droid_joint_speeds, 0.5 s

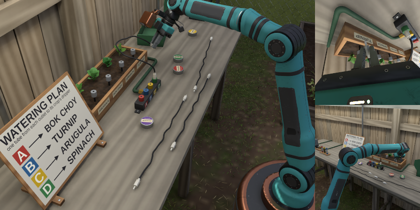R joints 18 18 79 35 74 -80, 874 -142 992, 35 46 -82, -81 58 -1, 13. Camera 187 1104 1778, 36 -68 -64, -88 -47 0

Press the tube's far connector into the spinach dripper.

[-0.18, 0.00, 0.15, 0.77, -0.35, -0.25, 1.00]
